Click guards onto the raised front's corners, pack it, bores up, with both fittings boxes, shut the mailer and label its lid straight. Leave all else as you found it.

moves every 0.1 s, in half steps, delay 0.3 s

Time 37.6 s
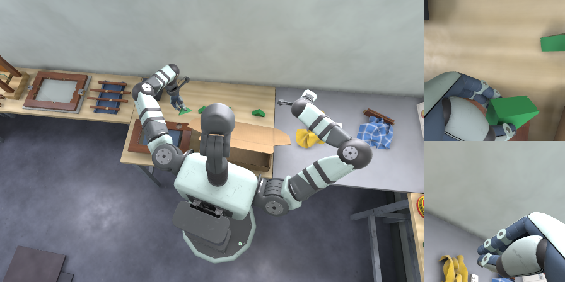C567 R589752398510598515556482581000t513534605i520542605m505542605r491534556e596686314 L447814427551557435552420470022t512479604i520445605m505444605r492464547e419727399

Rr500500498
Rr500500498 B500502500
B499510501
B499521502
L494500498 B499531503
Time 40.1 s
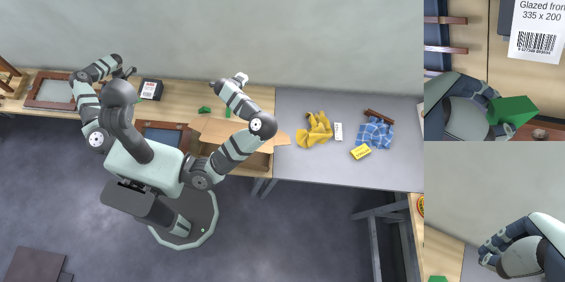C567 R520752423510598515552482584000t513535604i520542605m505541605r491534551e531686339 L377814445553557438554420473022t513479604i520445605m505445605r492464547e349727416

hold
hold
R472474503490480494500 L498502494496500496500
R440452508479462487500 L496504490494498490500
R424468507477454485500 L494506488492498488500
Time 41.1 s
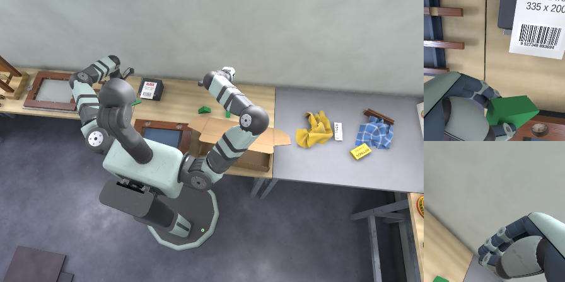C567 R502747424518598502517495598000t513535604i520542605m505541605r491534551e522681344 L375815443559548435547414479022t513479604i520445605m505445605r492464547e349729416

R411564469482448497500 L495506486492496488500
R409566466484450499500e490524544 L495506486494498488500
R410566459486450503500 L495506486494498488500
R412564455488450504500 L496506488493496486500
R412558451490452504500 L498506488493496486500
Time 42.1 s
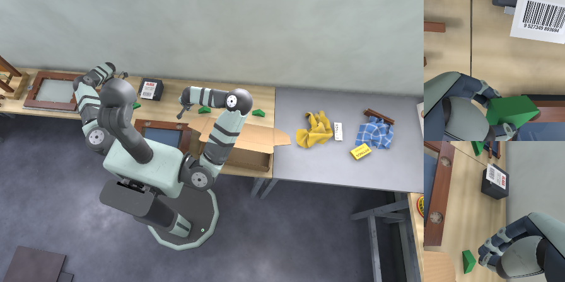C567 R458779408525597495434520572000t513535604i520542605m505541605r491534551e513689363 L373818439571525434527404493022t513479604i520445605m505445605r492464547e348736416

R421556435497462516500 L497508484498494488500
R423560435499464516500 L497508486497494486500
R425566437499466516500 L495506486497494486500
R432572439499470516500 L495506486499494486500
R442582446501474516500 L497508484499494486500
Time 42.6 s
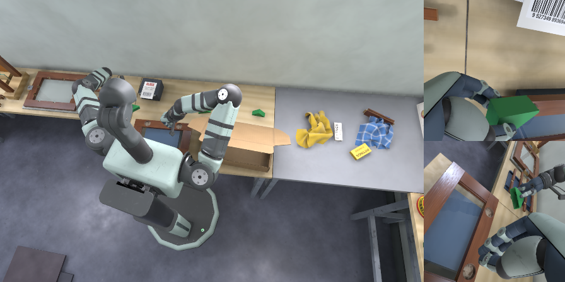C567 R434794392515599498410514541000t513535604i520542605m505541605r491534551e506701376 L372820436576513437516401498022t513479604i520445605m505445605r492464547e346741415

R452582454501478514500 L497506486498496488500
R473554471500488508500 L500502490
R492518488 L502500494500498498500
hold
hold
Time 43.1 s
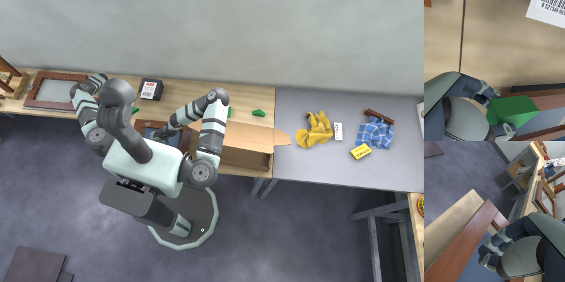C567 R416815377501600499401501514000t513535604i520542605m505541605r491534551e496724386 L371822433580502441503400500022t513479604i520445605m505445605r492464547e342745412

hold
R502498500
R504498502
R504498502
hold
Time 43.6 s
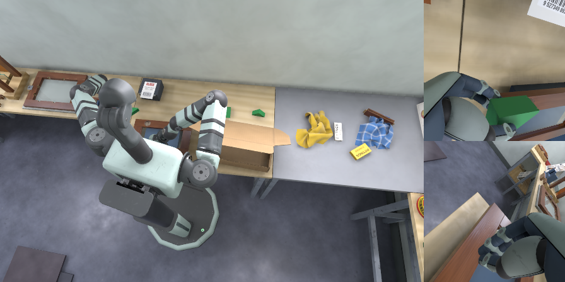C567 R415818376500600500401500513000t513535604i520542605m505541605r491534551e495727387 L371823432581501441502400501022t513479604i520445605m505445605r492464547e342746412

hold
R500516500500498500500e502522502 L498514496
R498534502 L496530496
R496542502 L498538496
R496542502 L498536496
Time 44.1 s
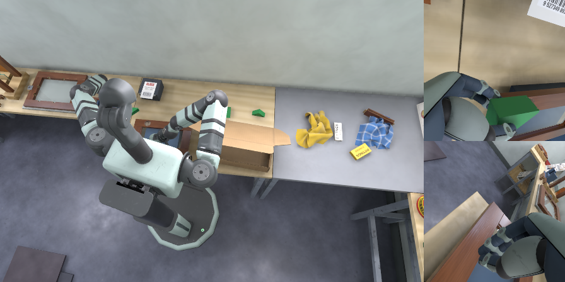C567 R415818377500600500401500513000t513535604i520542605m505541605r491534551e495726387 L371823432581501441502400500022t513479604i520445605m505445605r492464547e342746412

R498540502502498500500 L496536496502500500500
R498536502 L496534496
R498522500 L500520496
R500508498
L502498496
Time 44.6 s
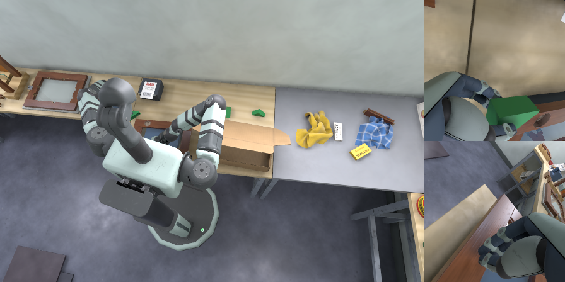C567 R414829378500600500401500511000t513535604i520542605m505541605r491534551e494736388 L369833432581501441501400500022t513479604i520445605m505445605r492464547e346754412

hold
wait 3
R500500496 L502496498t501478493i498513496m500510496
hold
Rt501502499m499499500
Rt501503499i499497500r500501499
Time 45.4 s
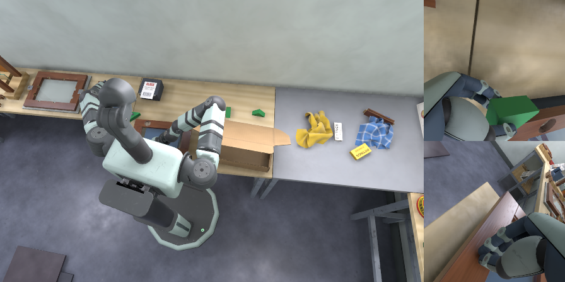C567 R414831378500600500401500511000t513535604i520542605m505541605r491534551e493738388 L369835432581501441502400500022t513479604i520445605m505445605r492464547e347756412

Rt501506498i499496499m500497498
R502504498t502514495i498492497m500493496
R502510498t502520491i497490495m499491494r500500499
R504514498m499491495r500500498
R504518498m498492496
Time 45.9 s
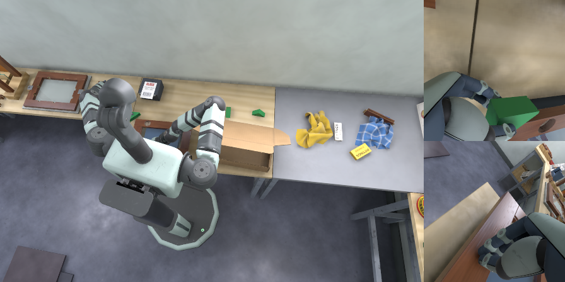C567 R413831378500600500401500511000t513535604i520541605m505541605r491535550e493738388 L369835432581501441502400500022t512479604i519445605m505444605r492464547e347756412

Rr500501498
R504520500
hold
hold
hold
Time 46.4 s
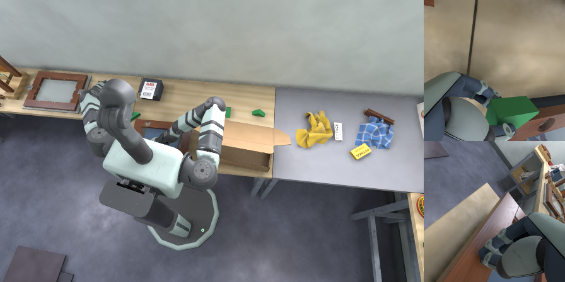C567 R413831378499600500401499511000t512537603i518541605m504539604r491536548e493739388 L369835432581501441502400500022t512479604i519445605m505444605r492464547e347756412

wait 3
R504518500
hold
hold
L500500498
L502506496498498500500
L504510494
L504508494
L506502492
L508500490
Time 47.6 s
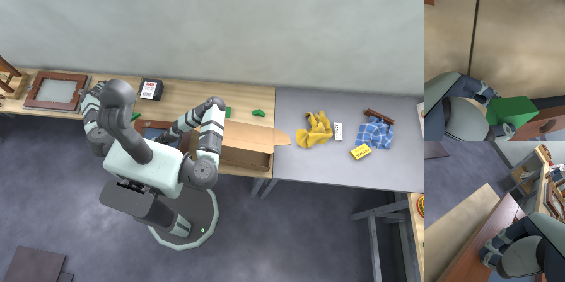C567 R413831378499600500401499511000t512537603i518541605m504539604r491536547e493739388 L370836431581501442502400501022t512479604i519445605m505444605r492464547e347757412

L508500490
R504520500 L506500490
L508498490
L508498490
L508498490
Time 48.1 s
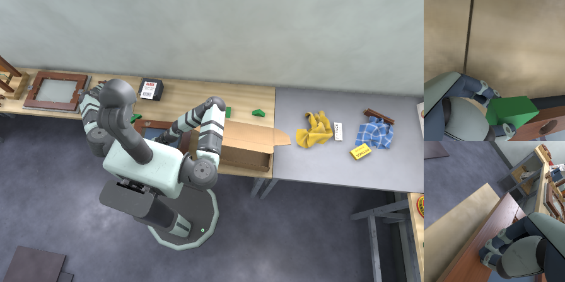C567 R413831378499600500401499511000t512537603i518541605m504539604r491536547e493739388 L371837429581501442502400501022t512479604i519445605m505444605r492464547e346757411

L508500490
L508500490498500498500t503478493
L508500490
L506498490
L506498490
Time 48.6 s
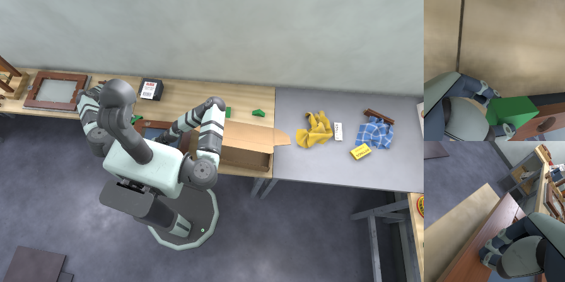C567 R413831378499600500401499511000t512537603i518541605m504539604r491536547e493739388 L373837427581501442501400501022t512479604i519445605m505444605r492464547e343756410

L508498490
L510498490
L508498492
L504498494
hold
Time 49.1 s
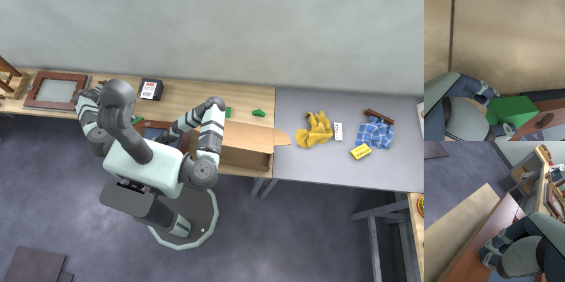C567 R413831378499600500401499511000t512537603i518541605m504539604r491536547e493739388 L375837424581500442501400502022t512479604i519445605m505444605r492464547e341755409

hold
hold
L504498494
L508498490
L510498488
L510498488500500500500
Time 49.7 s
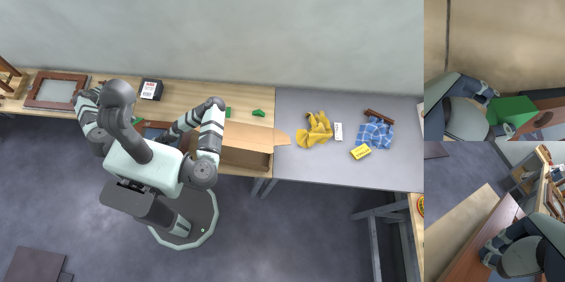C567 R413831378499600500401499511000t512537603i518541605m504539604r491536547e493739388 L376837424581500442501400502022t512479604i519445605m505444605r492464547e340755408

L511498486
L513498485
R504518500 L513498483
L513498483
L515498483i499511497
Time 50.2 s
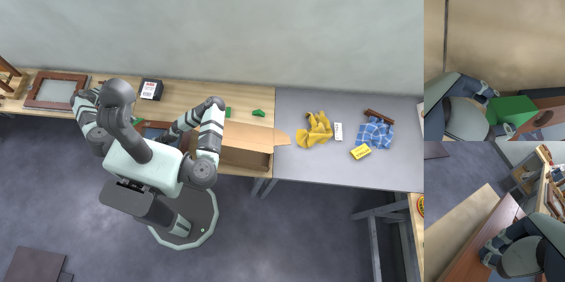C567 R413831378500600499401500511000t512537603i518541605m504538604r491536547e493739388 L376837423582501442501400501022t513479604i519445605m505445605r492464547e338754407

hold
L513498483
L515498483
hold
hold
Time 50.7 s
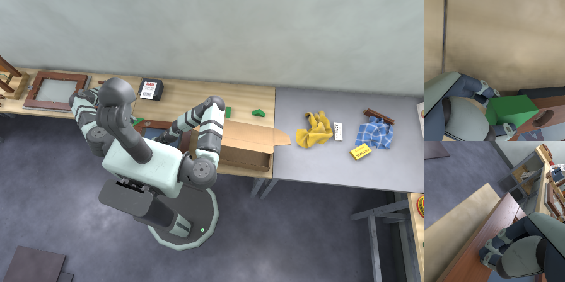C567 R413831377500600499401500511000t512537603i518541605m504538604r491536547e493739388 L376837422582501442501400501022t513479604i519445605m505445604r492464547e337754406

L515498481
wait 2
L510498492t501481494i499510497m500509497
L504498498t500492498i500504499m500504499
L504498498t501500500i499500500m499500500
L504498498t500501500i500499500m499500500
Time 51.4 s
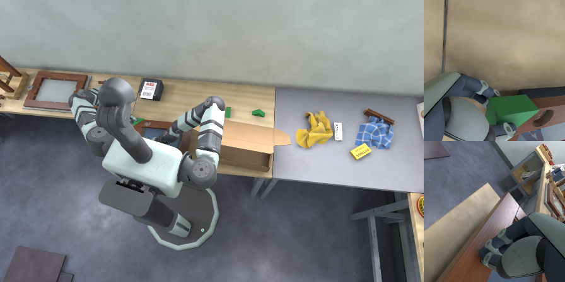C567 R413831377500600499401500511000t512537603i518541605m504538604r491536547e493739388 L376837422582501443501400500022t513479604i520445605m505445604r492464547e337754406

Lm500499500
L502500498t500501500i500499500
L492498508t500502500i500498500m500498500
R504514500 L483498523t500506500i500493500m500494500r500501502
R504496500 L479498529t500508500i500491500m500490500r500501504
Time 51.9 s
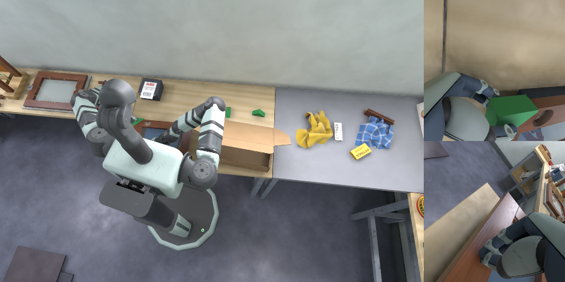C567 R413831378499600500401499511000t512537603i518541605m504538604r491536547e493739388 L376837422581500442501400501026t513481604i520443605m505443605r492464547e339754407

R504476500 L479496529m500493500r500502505
R500456498t503517492r500500499 L479486525t500503500m500492500r500501505
R500448496 L481474521m501493500r500501504
R500448494 L486454513m500497500
R500452494 L494442504m500501500
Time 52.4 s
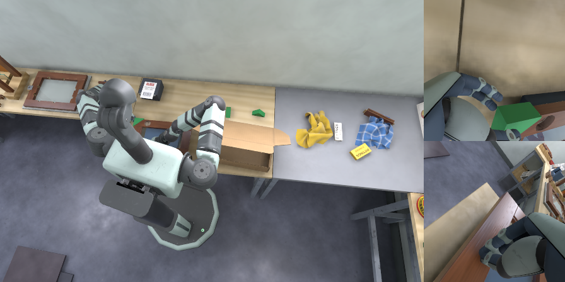C567 R414829378500600500401500511000t512538603i518542605m504539604r491536547e493737388 L372836428581500442501400502040t513488604i520434606m505437605r492466551e344756410

R502470496 L498434500
L498438498
Rt502509497i500493498m500497498r500501499 L500460498
Rt500500499i502498499m500501500
Rt500499500i501498500m500502501r500500501
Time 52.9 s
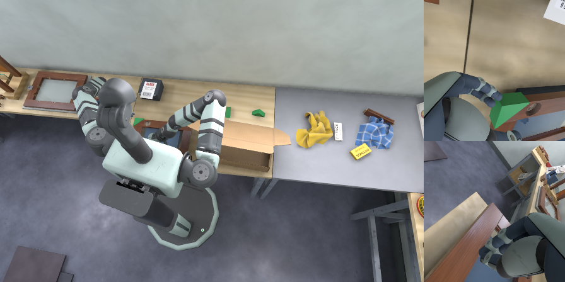C567 R413817378500600500401500511000t512538603i518542605m504539604r491536546e494726387 L369823432582500442501400501044t513489604i520433606m505432605r492467555e341744411

Rr500499503
Rr500498503 Lr500500501
Rr500499503
Rr500499502
hold
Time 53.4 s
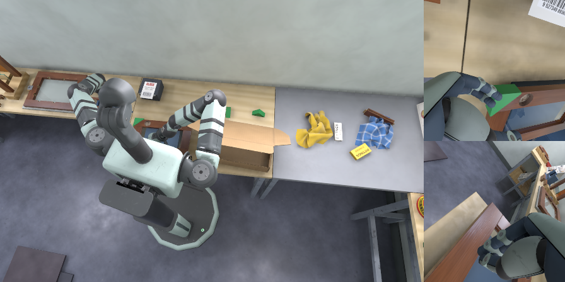C567 R413817378500600500401500511000t513535604i520541605m504541605r491536547e494726387 L369819433581500442501400502044t513489604i520433606m505432605r492467555e340743411

hold
L539468513511512514500t500503500i500496500m500496500
L573440527519524529500t500505500i500494500m500495500
L591436532527530535500
L593454530529530535500
Rm500499499 L593468532531530533500
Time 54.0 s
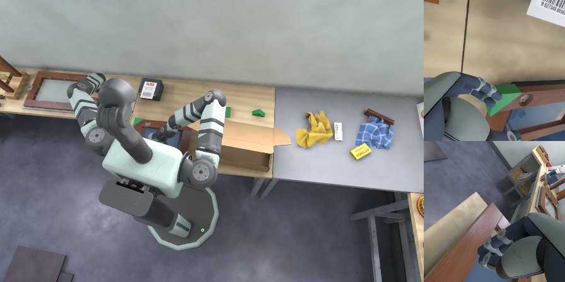C567 R413817378500600500401500511000t513535604i520542605m504541605r491535550e494726387 L373816435578508437507400496047t513490604i520431606m505430605r492467556e342736413

L591478532533530533500
Ri499498499 L591484532535528531500e581472525
L593488530537526527500
L595492528539526524500
L593492528543526522500
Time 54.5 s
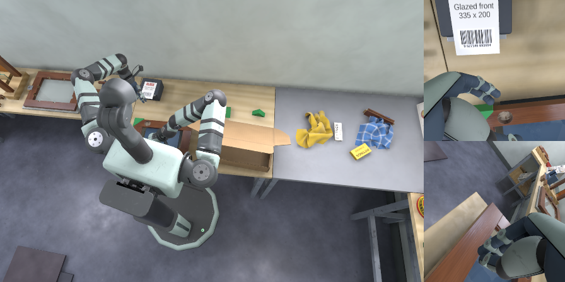C567 R414817378500600500401500511000t513535604i520542605m504540604r491535550e494726387 L395808443552545427531411467054t513494604i520427606m505428605r492467556e355724418

L593496528545526520500
L591500526545524518500
L591502526545524514500
L591506526547524512500
L589516525548522510500
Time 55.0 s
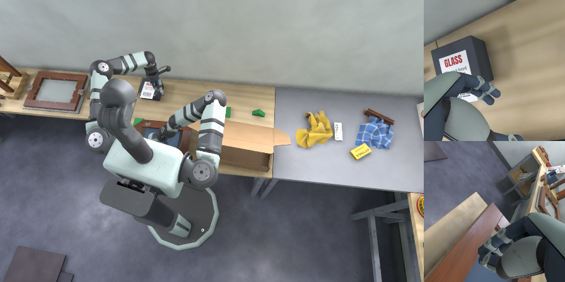C567 R414817378500600500401500511000t513535604i520542605m504540604r491535550e493726387 L418807453521579442535439429054t513494604i520427606m505428605r492467556e378718421

L587528525550522506500
L585546525548522504500
L577556523544520502500
L547538512528512499500
L512514504
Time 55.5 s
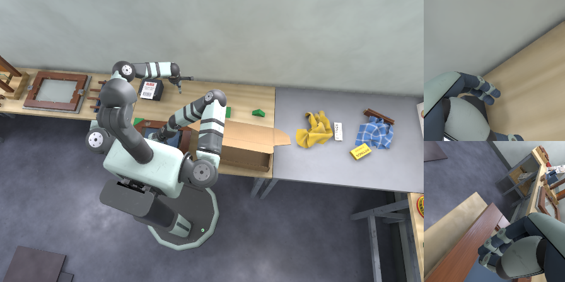C567 R414817378500600500401500511000t513535604i520542605m504540604r491535550e493726387 L445813463501599483519483403054t513494604i520427606m505428605r492467556e406721418

R498498498 L496502500
hold
hold
hold
hold
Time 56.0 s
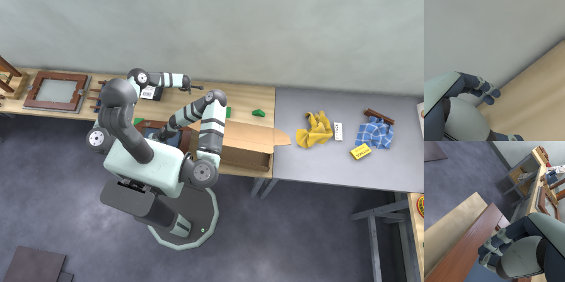C567 R414817378500600500401500511000t513535604i520542605m504540604r491535550e493726387 L453820466500600500512500401054t513494604i520427606m505428605r492467556e411726416

L498500498
hold
L498498498
hold
hold
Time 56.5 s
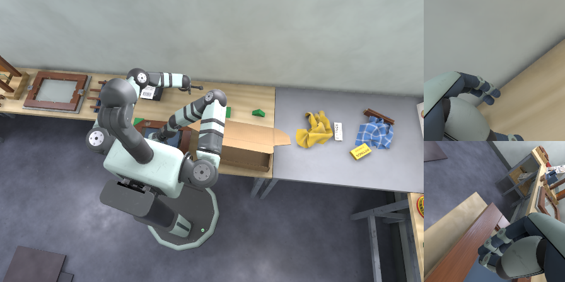C567 R414817378500600500401500511000t513535604i520542605m504540604r491535550e493726387 L453820466500600499512499401054t513494604i520427606m505428605r492467556e411726417

B498496500
B494486501
B488471503
B483459504
B479452504
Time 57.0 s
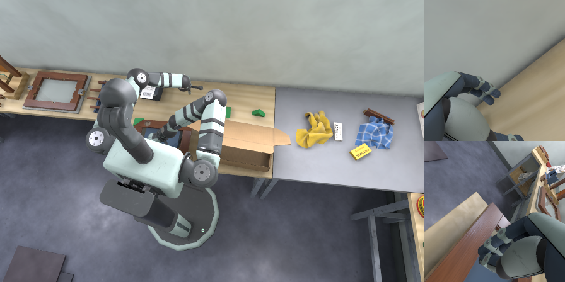C567 R414817377500600500401500511000t513535604i520542605m504540604r491535550e494726387 L453820466500600499512499401054t513494604i520427606m505428605r492467556e412726416

B479452503
B482457503
L492502504500500500500 B487469503
B493483502
hold
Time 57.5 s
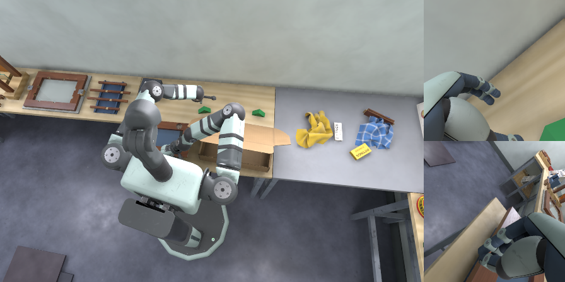C567 R435817358500600501400500510000t513535604i520542605m504540604r491535550e513726369 L472819447500600500513500401054t513494604i520427606m505428605r492467556e431726397

hold
hold
hold
hold
hold
